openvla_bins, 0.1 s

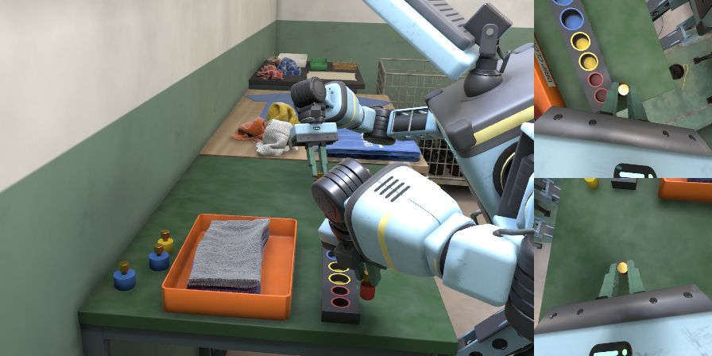R 131 -16 1345, 11 98 -17, -96 6 -27, 16. L 169 162 894, 29 69 66, 79 22 -58, 17. Base. Camera 530, 2 -94 -33

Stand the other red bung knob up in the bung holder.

129 131 117 129 125 127 0 123 128 129 128 126 127 0 128 128 128
